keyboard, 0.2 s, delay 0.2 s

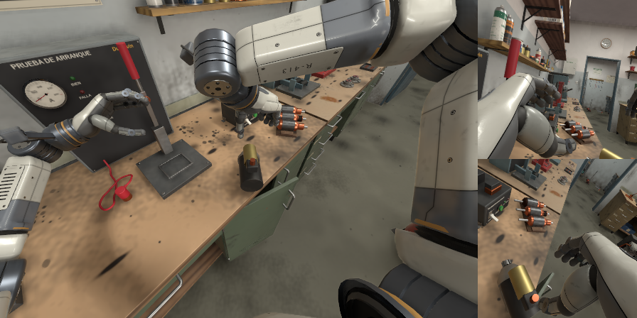R 35 250 347, -1 98 19, 73 -12 67, 68, tips 15 5 124, 21 88 126, 4 88 125, -12 89 122, -27 88 110. L -253 235 367, 93 32 18, -8 65 -76, 67, tips 15 -6 124, 21 -88 126, 4 -88 125, -12 -89 121, -27 -88 109. Camera 1371, 0 74 68, 100 0 0

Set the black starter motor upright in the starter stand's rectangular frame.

R> f17 s2 i1 e8 j1 L> d29 f10 w2 i4 e4 j6
